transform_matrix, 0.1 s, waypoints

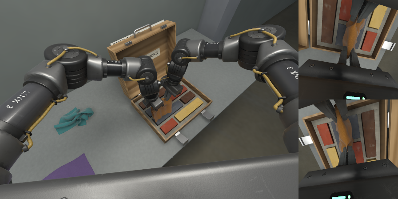R 531 -144 136, -10 14 -98, 84 55 0, 3. L 481 -68 136, 10 -14 -99, -84 -55 0, 10. Base. Head -6 57. Camera 120 -7 776, 54 -5 -84, -10 -100 0
right matrix: -0.541 0.835 -0.098 0.531 0.823 0.550 0.143 -0.144 0.173 -0.004 -0.985 0.136; gripper: 0.003
left matrix: 0.539 -0.837 0.097 0.481 -0.825 -0.547 -0.140 -0.068 0.170 -0.004 -0.985 0.136; gripper: 0.010
base: 0.000 0.000 0.000
head: -0.098 0.999

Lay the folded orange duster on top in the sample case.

right matrix: -0.542 0.834 -0.106 0.549 0.818 0.552 0.161 -0.136 0.193 0.001 -0.981 0.125; gripper: 0.001
left matrix: 0.541 -0.834 0.104 0.499 -0.819 -0.551 -0.160 -0.060 0.191 0.001 -0.982 0.125; gripper: 0.006
head: -0.096 0.999
